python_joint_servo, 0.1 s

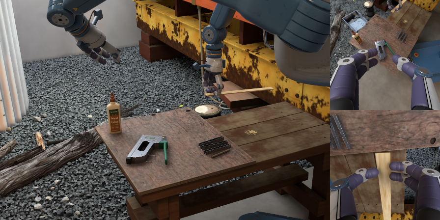R joints 112 42 85 -23 -26 29, 474 -460 127, -1 9 -100, 67 -74 -7, 19, tips 0 -21 130, 12 16 131, -12 16 131. L joints 116 -7 52 47 -76 -24, 651 7 399, -15 -65 -74, -97 22 1, 29, tips 0 24 146, 12 -23 147, -12 -23 147. Torso joints 554. Camera 13 1125 785, 36 -84 -40, -93 -37 -4
right.servo_j([1.949, 0.734, 1.479, -0.404, -0.459, 0.512])
right.gripper.move(0.019)
right.move_thumb(0.000, -0.021, 0.130)
right.move_index(0.012, 0.016, 0.131)
right.move_middle(-0.012, 0.016, 0.131)
left.servo_j([2.028, -0.120, 0.910, 0.815, -1.319, -0.421])
left.gripper.move(0.029)
left.move_thumb(0.000, 0.024, 0.146)
left.move_index(0.012, -0.023, 0.147)
left.move_middle(-0.012, -0.023, 0.147)
torso.move(0.554)

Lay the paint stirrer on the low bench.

right.servo_j([1.826, 0.763, 1.445, -0.430, -0.351, 0.468])
right.gripper.move(0.005)
right.move_thumb(0.000, -0.011, 0.125)
right.move_index(0.012, 0.009, 0.128)
right.move_middle(-0.012, 0.008, 0.127)
left.servo_j([2.027, -0.120, 0.909, 0.814, -1.319, -0.421])
left.gripper.move(0.030)
